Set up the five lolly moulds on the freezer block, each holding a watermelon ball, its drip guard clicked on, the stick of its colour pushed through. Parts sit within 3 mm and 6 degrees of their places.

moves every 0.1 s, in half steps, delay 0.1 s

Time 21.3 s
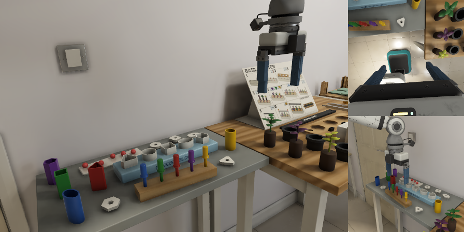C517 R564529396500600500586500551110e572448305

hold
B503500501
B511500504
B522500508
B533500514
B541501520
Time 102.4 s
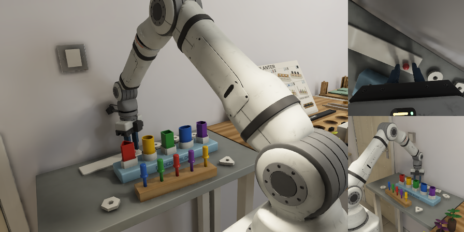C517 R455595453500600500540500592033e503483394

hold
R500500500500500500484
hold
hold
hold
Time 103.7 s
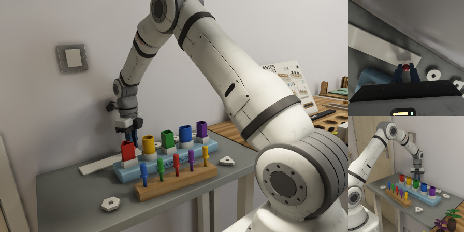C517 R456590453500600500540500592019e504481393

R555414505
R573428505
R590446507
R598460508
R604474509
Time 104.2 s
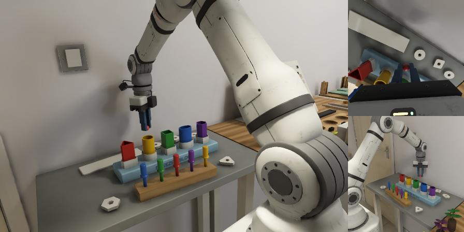C517 R472572455499600500540500592019e516470387

R606484509
R606490509
R606492509
R608494509
R606494509
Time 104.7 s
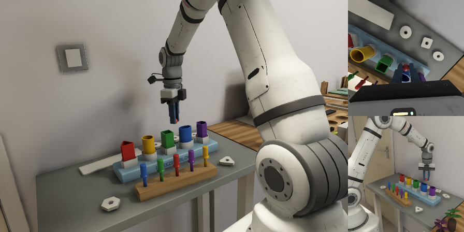C517 R499569457499600500540500592019e529463383

R596496508
R580496508
R557498505
R537498504
R518498500
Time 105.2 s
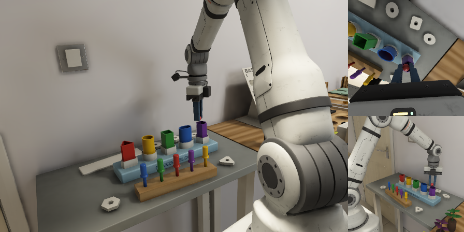C517 R519568459500600500540500592019e539461382

hold
hold
hold
hold
R502508502
R502514502
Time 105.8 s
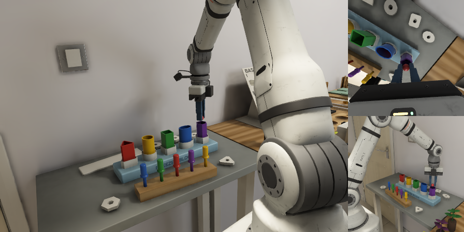C517 R521568459500600500540500592019e540461382

R502516500
R500510500500500500509
R500506500
R500504500
hold
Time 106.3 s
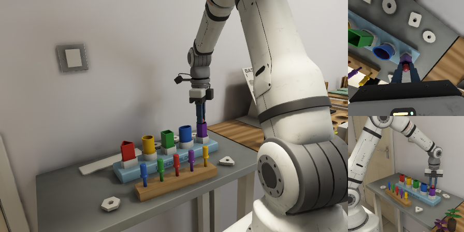C517 R521571460500600500540500592024e539462383

hold
hold
hold
hold
hold
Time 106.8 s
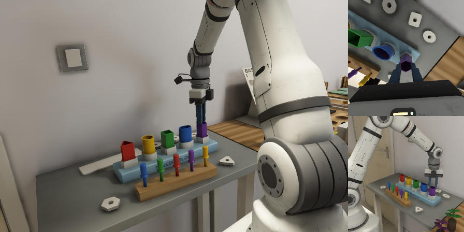C517 R521571460500600500540500592028e539462383

R500488500500500500531
R502478498
R501476496
R505482493
R508488487500498500500
R515494476
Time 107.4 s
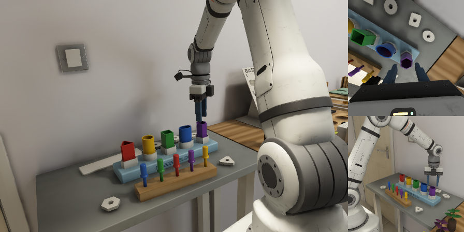C517 R522567459500600500540500592053e540460381

R530506452500496500500
R544518430500494500500
R554532417500492500500
R552542417500492500500
R547558426500492500500
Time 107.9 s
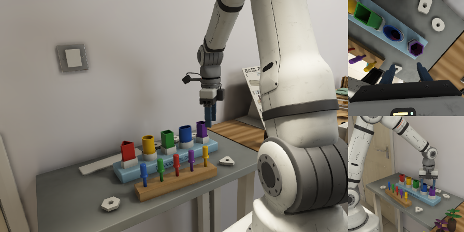C517 R530570446500600501536499593059e544456372

R540570435500492498500
R530576452498492498500
R518572470498494500500
R510556487500496500500
R505536495
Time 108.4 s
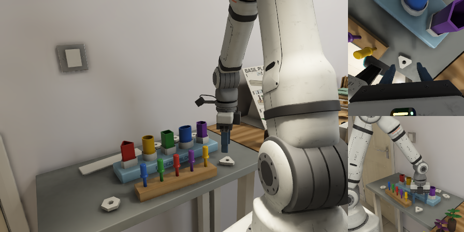C517 R539587432500600500529500596059e546456373

R500516498
R500506500
hold
hold
hold
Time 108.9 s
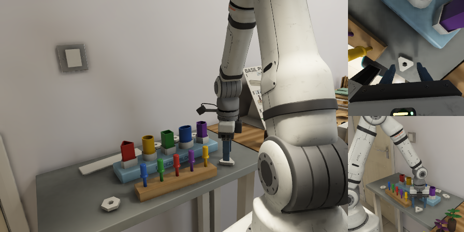C517 R540592431500600501529499596059e546458377

R498512500
R500522502
R500528502
R500524502
R500516500
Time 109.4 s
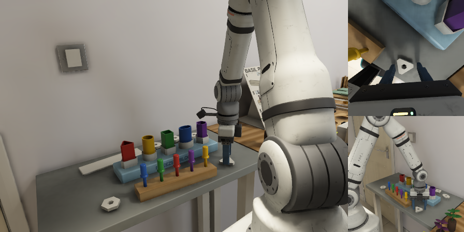C517 R540596432500600500529500596059e546459380

R500510500
hold
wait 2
R500500500500500500476
hold
hold
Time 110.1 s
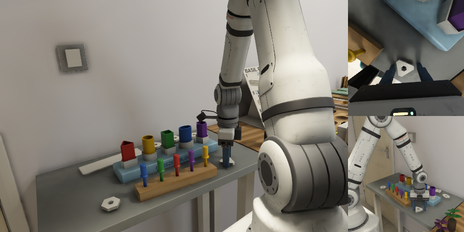C517 R540598432500600501529499596059e546460382

hold
hold
hold
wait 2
R500478498500504500500
R496452499500508500500
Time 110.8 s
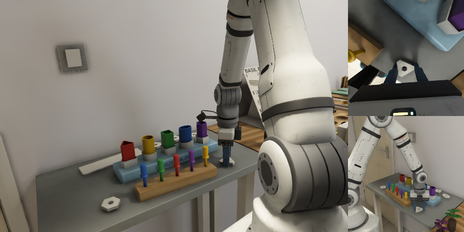C517 R540598432500600500529499596043e545460382

R481420496500518500500
R463404496500528500500
R441402493500536500500
R424414491498538500500
R412426491498540502500
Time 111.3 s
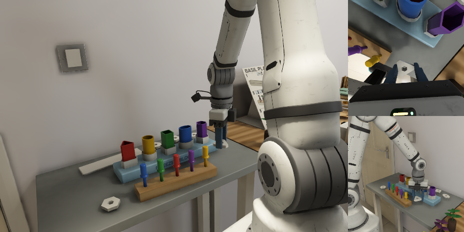C517 R533579431500600501546499589043e545454366

R408436489498540502500
R404446488500540502500
R402454488500540500500
R398460490498540500500
R398464488498542502500
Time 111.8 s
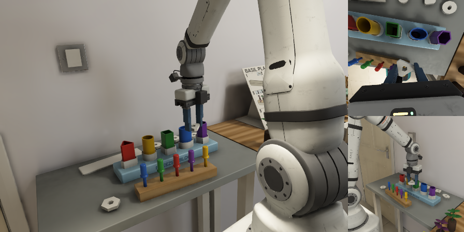C517 R510563428500600501574499568043e541451357

R396468489500542502500
R394472487500540502500
R390478487500540500500
R388488488498540500500
R390502487498538502500
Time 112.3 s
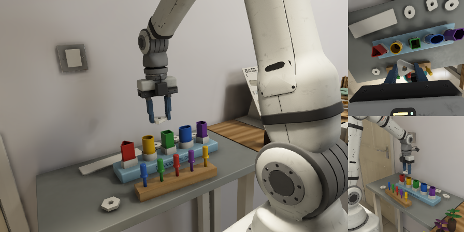C517 R483555424500600501593499537043e533453358

R398518488500536502500
R424534491500528502500
R449546494500522502500
R473548497500516502500
R486546498500514500500
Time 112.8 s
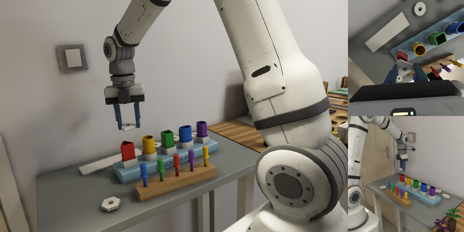C517 R461560421500600500599500511043e521457364

R494534499500510500500
R498522500500506500500
R500510500
R500504500
hold
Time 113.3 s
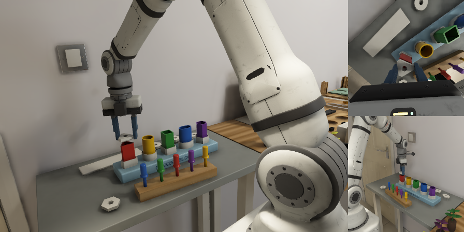C517 R459568421500600500600500503043e517460367

hold
hold
R500506500
R500514500500502502500
R500518500
R502516500
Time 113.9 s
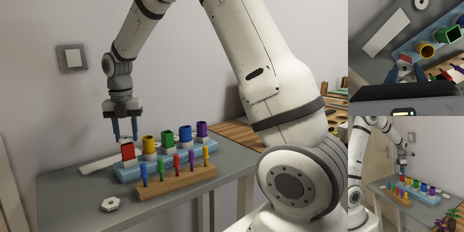C517 R459570421499600500600501502043e516460367

R502516500
R500516500
R500516500
R500522500
R500524500
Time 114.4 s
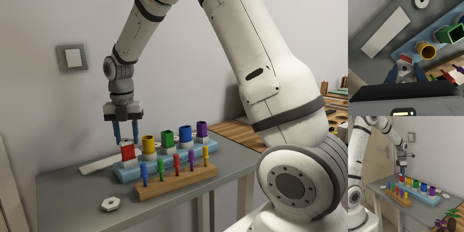C517 R459572421499600501600501502043e516460368

hold
R500524500
R500522500
R500514500
R500506500
R500504500
hold
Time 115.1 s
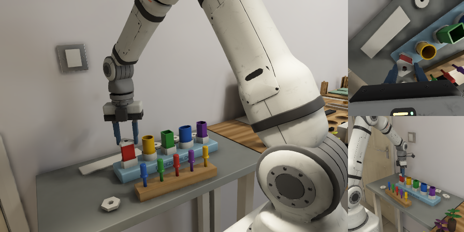C517 R459572421499600500600501502043e516461368

hold
R500504500500500498511
hold
R500502500
hold
hold
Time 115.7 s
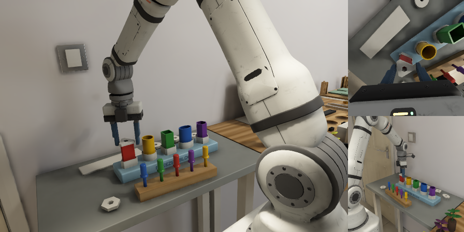C517 R459572421500600500600500502054e515461368

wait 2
R500480500500500502503
R500462500
R500462498
R500478496
R497488490500500498500
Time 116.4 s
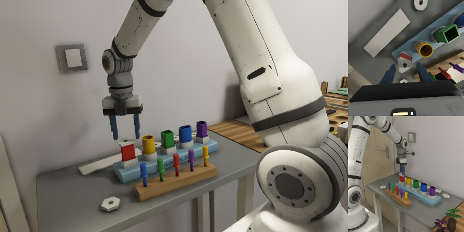C517 R459567421499600501600501502057e518459366

R498490480
R495498456
R490508433500502500500
R487520413
R486530405500504500500
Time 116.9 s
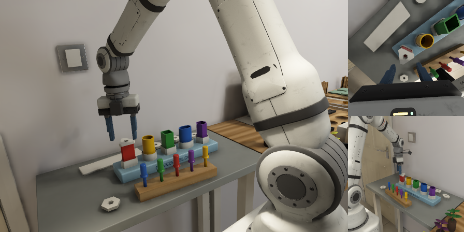C517 R458566413500600501600500502057e519457362

R486540403500504500500
R487548407500504500500
R488560415498504500500
R489570427
R491574447498502500500
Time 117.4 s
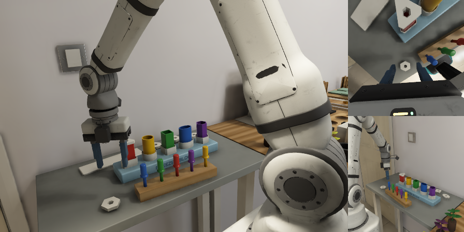C517 R455576389500600501600500498057e516456355

R496568464500502500500
R498552482
R501534494
R500518500
R500506500
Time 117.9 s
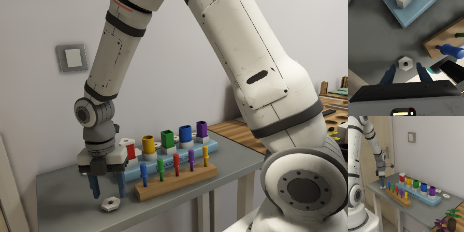C517 R454591381500600501600500497057e507461356

hold
hold
hold
R498510500500502500500
R498520498
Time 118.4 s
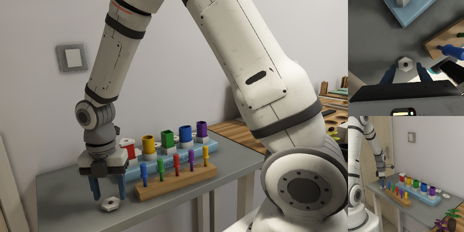C517 R453592381500600501600500497057e506461356

R498524498
R500522500
R502516500
R502510500500500500476
R500504500
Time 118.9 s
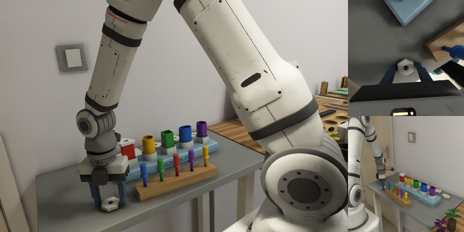C517 R453598381500600501600500496057e503463358

R500502500
hold
hold
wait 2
R500480500500502500500
R502454502500506500500
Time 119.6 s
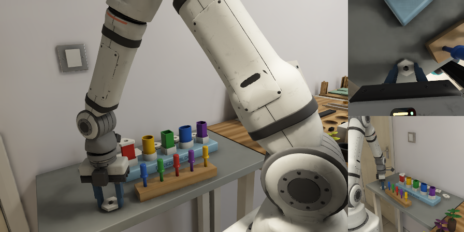C517 R453598381500600501600500496042e502463358

R507422509500512502500
R517406520500518500500
R530404535498522500500
R542414549498524500500
R554430562500526500500
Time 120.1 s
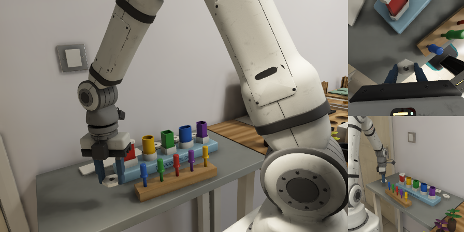C517 R456580385499600500599501484042e516456353

R561446571500528498500
R568462578500528498500
R570474582500528498500
R572482582502528500500
R573490584502530500500
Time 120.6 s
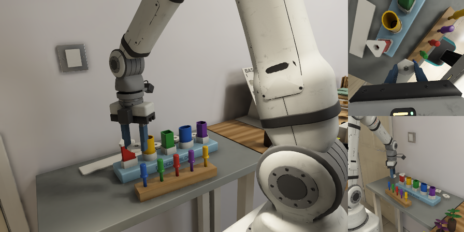C517 R472567403499600499592501461042e529452354

R573496584502530498500
R573502586502528498500
R573504586502528498500
R575506586500528500500
R573508584500528500500
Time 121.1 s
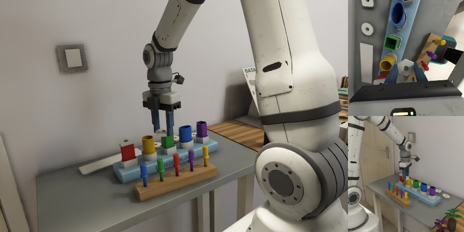C517 R490565424499600500580501439042e533453361

R573508586502528500500
R573506586502528498500
R573506584500526498500
R568506578500522498500
R561506569502518500500
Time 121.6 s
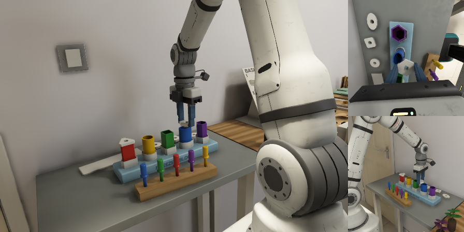C517 R509567445499600500563500422042e536457373

R549504556502514500500
R538502544500512500500
R524502529
R514502516502504500500
hold
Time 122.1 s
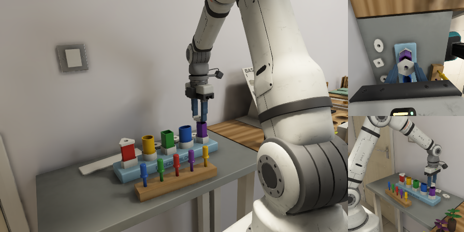C517 R520568459499600500553500415042e539461382

R502498502
hold
hold
hold
R502506500500500498500
R504512501
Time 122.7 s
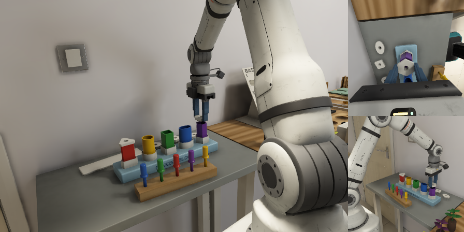C517 R521568460499600501552501415042e540461382

R502516502
R502516500
R500516498
R500516500
R500514500
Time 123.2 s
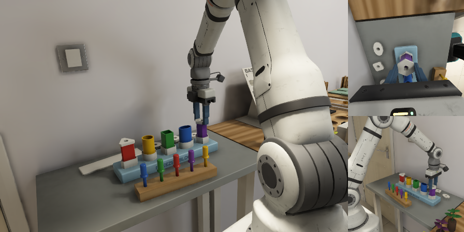C517 R521572460500600501552500415042e539462384

R500518500
R500520500
R500522500
hold
R498518500
R498510500
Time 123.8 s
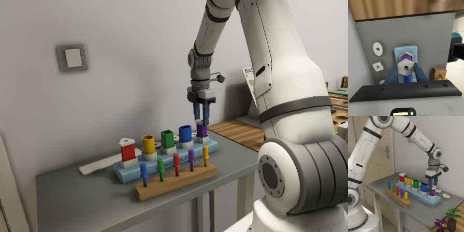C517 R521572460500600501552501415042e539462384

R498502500
R500500500
hold
hold
R498500500500500500511
hold
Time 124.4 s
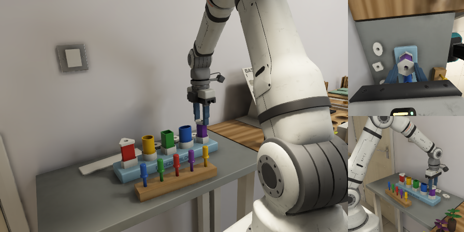C517 R521572460500600501552500415042e539462384

hold
hold
hold
R502498500
hold
hold
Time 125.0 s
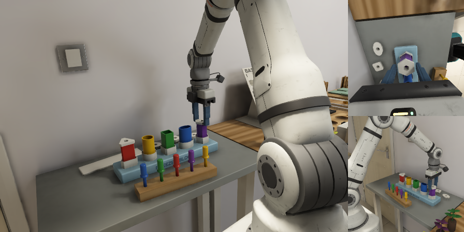C517 R521572460500600501552500415053e539462384

hold
R500480500
R500462500
R499458504
R497472508
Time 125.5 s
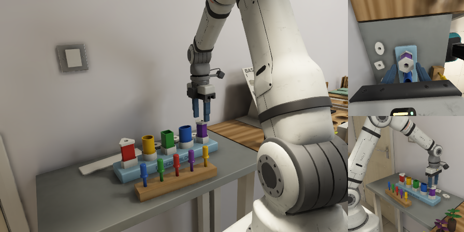C517 R521567460500600501552500415053e540461382

R496482517500502500500
R495488527
R489498558
R482512587
R480534599500502500500
